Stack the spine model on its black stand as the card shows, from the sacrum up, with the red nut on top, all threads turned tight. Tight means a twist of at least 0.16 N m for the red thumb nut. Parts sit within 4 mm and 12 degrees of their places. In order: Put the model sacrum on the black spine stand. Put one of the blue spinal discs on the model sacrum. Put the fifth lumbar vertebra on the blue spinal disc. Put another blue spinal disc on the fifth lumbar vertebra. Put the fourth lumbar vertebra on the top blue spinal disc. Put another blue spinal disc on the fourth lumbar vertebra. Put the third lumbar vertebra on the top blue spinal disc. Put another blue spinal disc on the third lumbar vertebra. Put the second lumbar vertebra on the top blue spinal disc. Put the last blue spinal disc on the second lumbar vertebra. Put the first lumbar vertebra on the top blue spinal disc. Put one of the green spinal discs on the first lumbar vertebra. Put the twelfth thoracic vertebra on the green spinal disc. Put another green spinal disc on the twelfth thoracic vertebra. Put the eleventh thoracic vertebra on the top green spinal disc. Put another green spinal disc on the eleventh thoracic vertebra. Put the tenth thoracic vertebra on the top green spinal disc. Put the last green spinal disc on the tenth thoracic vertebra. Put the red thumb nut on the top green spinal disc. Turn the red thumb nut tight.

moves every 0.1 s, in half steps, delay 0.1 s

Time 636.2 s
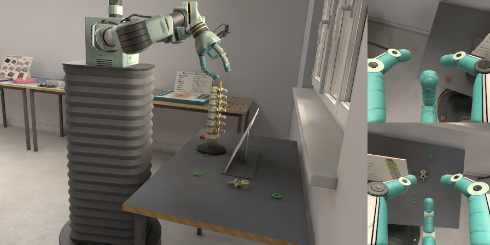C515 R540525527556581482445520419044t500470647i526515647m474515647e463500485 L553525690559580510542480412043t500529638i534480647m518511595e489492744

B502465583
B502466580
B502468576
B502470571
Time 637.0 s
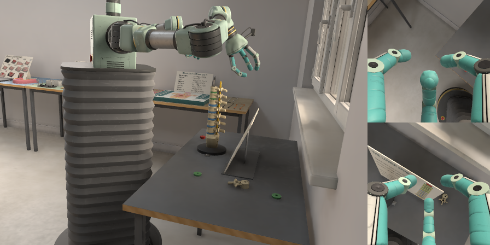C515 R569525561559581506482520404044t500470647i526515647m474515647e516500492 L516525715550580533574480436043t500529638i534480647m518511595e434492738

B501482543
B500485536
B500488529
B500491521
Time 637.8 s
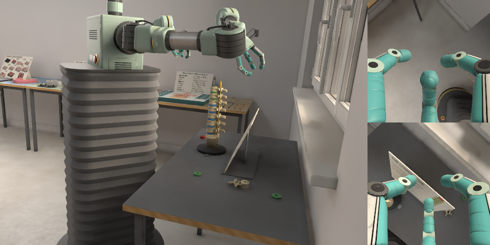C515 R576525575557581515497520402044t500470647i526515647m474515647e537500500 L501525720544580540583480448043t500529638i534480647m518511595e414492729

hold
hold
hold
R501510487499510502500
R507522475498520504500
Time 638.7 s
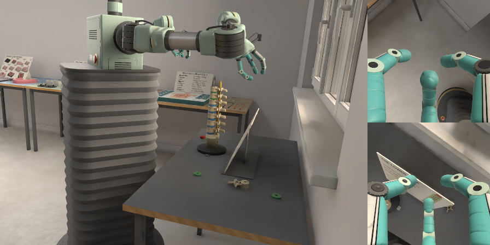C515 R578531570557582505481519404044t500470647i526515647m474515647e536501499 L501525720544580540583480448043t500529638i534480647m518511595e414492729

R519570434501574513500
R519568436503576514500
R516564442503576512500
R515562444506576511500
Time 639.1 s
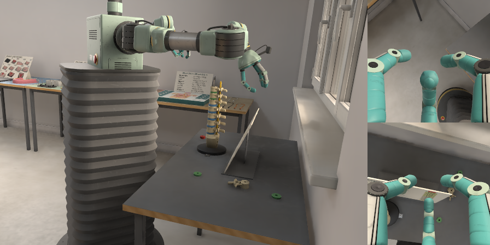C515 R581543559548587484443517420044t500470647i526515647m474515647e536501500 L501525720544580540583480448043t500529638i534480647m518511595e414492729

R514560447506576511500
R513558449509576510500
R512554453509576508500
R511552455510574507500
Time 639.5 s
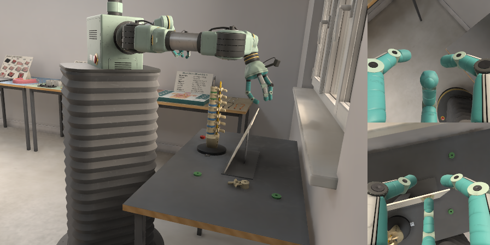C515 R584553549531590470413514453044t500470647i526515647m474515647e537502502 L501525720544580540583480448043t500529638i534480647m518511595e414492729

R509550454510574507500
R509550454510574507500
R506550455511576505500
R506550455512576503500
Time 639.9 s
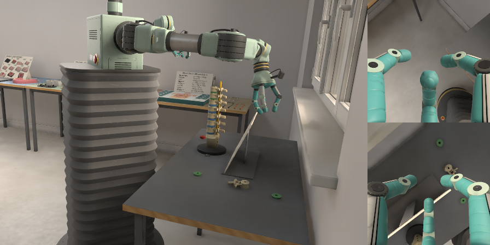C515 R585563541512593466401511495044t500470647i526515647m474515647e538504503 L501525720544580540583480448043t500529638i534480647m518511595e414492729

R504548456513576501500
R504546454513576499500
R504546456512576497500
R504546456512576497500
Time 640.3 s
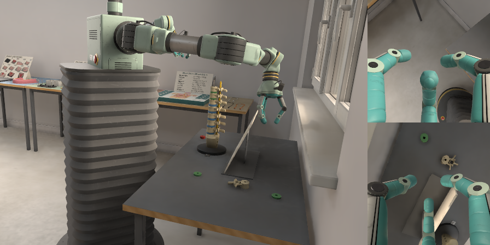C515 R586572534497596471408508539044t500470647i526515647m474515647e537507502 L501525720544580540583480448043t500529638i534480647m518511595e414492729

R501548457511574494500
R502548455511574494500
R500548454510576491500
R500546454510576491500
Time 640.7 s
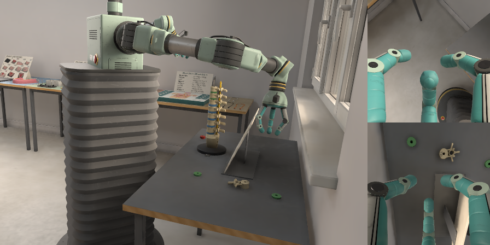C515 R587580527488597481434507574044t500470647i526515647m474515647e535510499 L501525720544580540583480448043t500529638i534480647m518511595e414492729

R498546454508576491500
R498546454509576489500
R498548454507576488500
R497550451506576487500
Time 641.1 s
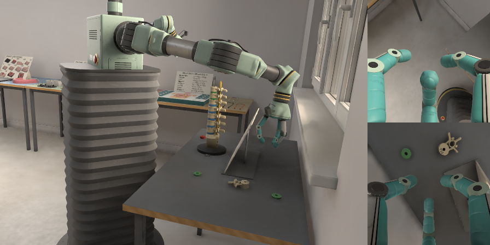C515 R587589520487599492472504596044t500470647i526515647m474515647e532513495 L501525720544580540583480448043t500529638i534480647m518511595e414492729

R497550451504574486500
R498552449504574486500
R499554452502574486500
R500558450499576487500
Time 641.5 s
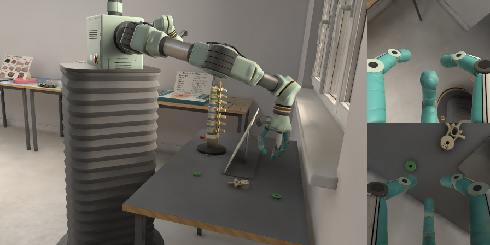C515 R587598512492600499516502599044t500470647i526515647m474515647e528515489 L501525720544580540583480448043t500529638i534480647m518511595e414492729

R503560453499574487500
R504560456497570488500e497518503
R506552466498558488500
R505542478497544492500
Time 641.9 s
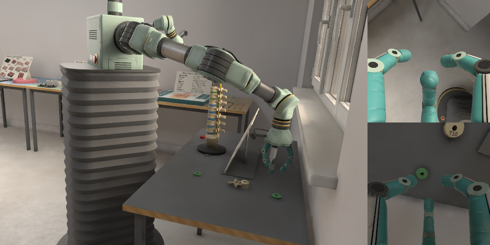C515 R588608504500600501556499583044t500470647i526515647m474515647e526519487 L501525720544580540583480448043t500529638i534480647m518511595e414492729

R506530487498530495500
R502522494497518497500
R502510496499510497500
hold
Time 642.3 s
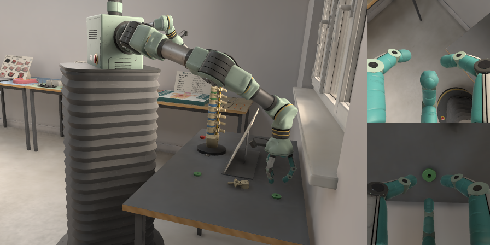C515 R589615500503600499573498569044t500470647i526515647m474515647e527521489 L501525720544580540583480448043t500529638i534480647m518511595e414492729

hold
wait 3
R497496503
R496496505
hold
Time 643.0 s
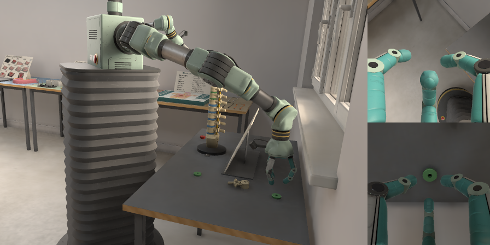C515 R590616500504600499574498567044t500470647i526515647m474515647e527522489 L501525720544580540583480448043t500529638i534480647m518511595e414492729

hold
hold
R502514501
R506534501
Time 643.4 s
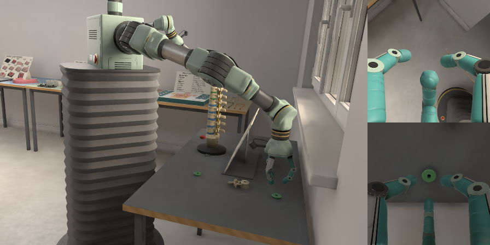C515 R589616501504600499574498567044t500470647i526515647m474515647e527522489 L501525720544580540583480448043t500529638i534480647m518511595e414492729

R509552499
R509556499
R505548498
R502536501
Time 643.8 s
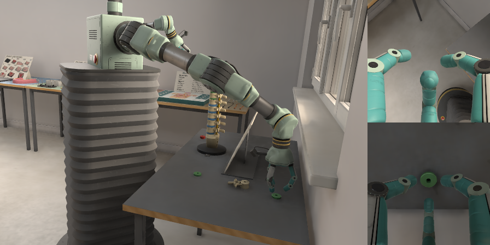C515 R591624501504600499574498567044t500470647i526515647m474515647e528527494 L501525720544580540583480448043t500529638i534480647m518511595e414492729

R500522500
R498514499
hold
R497500501
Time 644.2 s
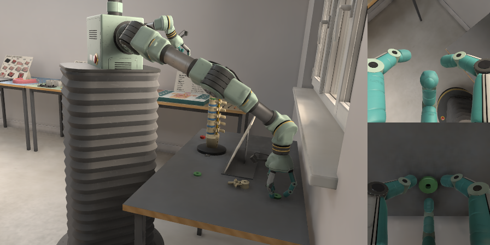C515 R592629500504600499574498567044t500470647i526515647m474515647e529532498 L501525720544580540583480448043t500529638i534480647m518511595e414492729

hold
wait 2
Rt500505500i496498500m504497500
Rm505497500
Rt500505500i496498500
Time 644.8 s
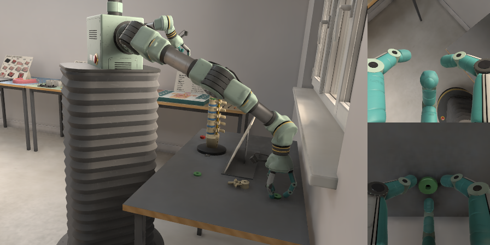C515 R592629501504600499574498567042t500471647i525515647m475515647e529532499 L501525720544580540583480448043t500529638i534480647m518511595e414492729

Rt500505500i496497500m505497500
Rt500505500i496497500m505497500
Rt500505500i496497500m505497500
Rt500505500i496498500m505497500
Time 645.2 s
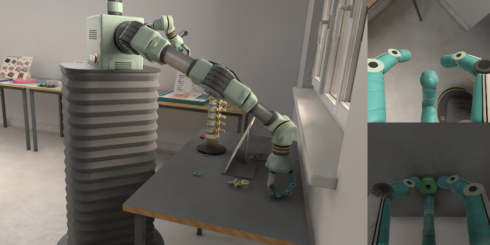C515 R592629500504600499574498567029t500478647i520512647m481511647e529532499 L501525720544580540583480448043t500529638i534480647m518511595e414492729

Rt500503500i495498500m501499500
Rt500501499i499500499m502499499
Rt500504498i495497498m506497497
Rt500508497i491495496m510494495
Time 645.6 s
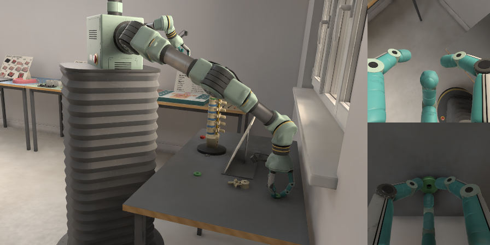C515 R592629501504600499574498567023t500481647i517510647m483509647e529532499 L501525720544580540583480448043t500529638i534480647m518511595e414492729

Rt500506498i493496497m509495496
Rt500505498i493496497
Rm509495496
hold
hold
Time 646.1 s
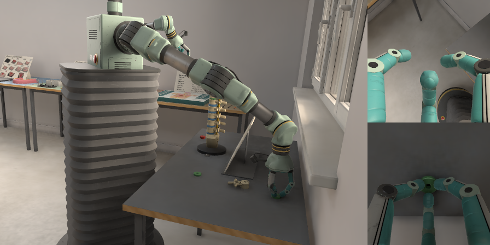C515 R592629501504600499574498567018t500484646i515509646m485508646e529532499 L501525720544580540583480448043t500529638i534480647m518511595e414492729

R496478500
R497458503
R494428513501502498500
R494410530
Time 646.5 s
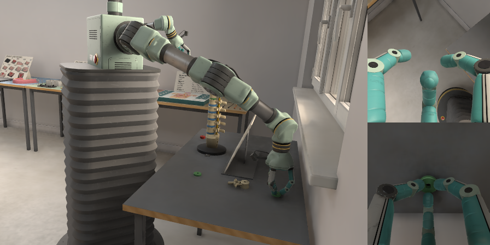C515 R592625501504600499574498567018t500484646i515509646m485507646e529530497 L501525720544580540583480448043t500529638i534480647m518511595e414492729

R492392553500504500500
R494380576499504502500e507434483
R496374592499506502500e514436497
R497372599500506500500
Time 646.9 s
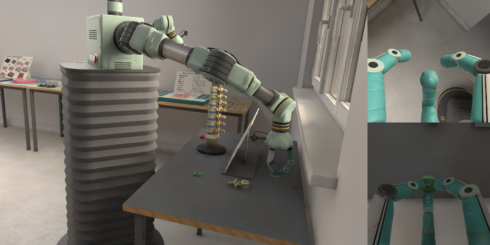C515 R591608510504600499575498566018t500484646i515509646m485507646e528520490 L501525719544580540583480448043t500529638i534480647m518511595e414492729

R493376602500508500500
R486378603502510501500
R479380606501512503500
R473382608501514503500
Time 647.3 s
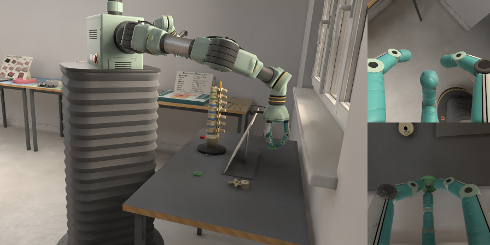C515 R590588527504600499578497562018t500484646i515509646m485507646e530510490 L501525720544580540583480448043t500529638i534480647m518511595e414492729

R465388611499516502500
R456394612499518502500
R447400614499522502500
R438406615502526501500
